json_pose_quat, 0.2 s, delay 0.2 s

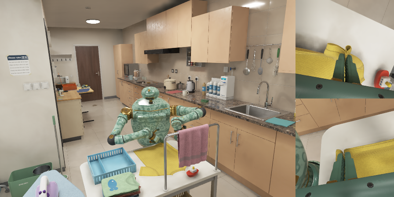R 321 77 53, -28 76 -58, 94 34 -1, 4. L 537 202 99, 11 26 -96, 89 41 21, 4. Base. Camera 1888 -213 824, -97 10 -22, 11 99 -3
{"right": {"position": [0.321, 0.077, 0.053], "rotation": [0.377, -0.512, -0.727, -0.258], "gripper": 0.004}, "left": {"position": [0.537, 0.202, 0.099], "rotation": [0.023, -0.526, -0.838, -0.142], "gripper": 0.004}, "base": [0.000, 0.000, 0.000]}

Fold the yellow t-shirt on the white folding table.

{"right": {"position": [0.323, 0.072, 0.052], "rotation": [0.379, -0.510, -0.727, -0.262], "gripper": 0.006}, "left": {"position": [0.545, 0.183, 0.097], "rotation": [0.027, -0.523, -0.833, -0.178], "gripper": 0.005}}
